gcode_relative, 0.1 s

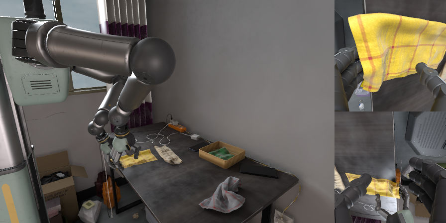R 310 -129 864, 13 29 -95, -98 -11 -17, 60, tips 0 -39 145, 23 38 147, 0 38 147, -23 37 147. L 320 94 763, 46 3 -89, 88 7 46, 76, tips 0 51 145, 23 -45 147, 0 -43 146, -23 -47 147. Base. Camera 147 -872 1255, 43 87 -23, 89 -45 -4

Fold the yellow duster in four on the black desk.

T1 G91 G1 X0.0 Y0.0 Z0.0 A0.0 B0.0 C0.0 S60.2
T2 G91 G1 X-1.5 Y-0.1 Z1.3 A0.0 B0.0 C0.0 S67.8
T2 M100 (thumb) 0.0 -0.9 0.0
T2 M100 (index) 0.0 1.5 0.0
T2 M100 (middle) 0.0 1.4 0.0
T2 M100 (ring) 0.0 1.1 0.0
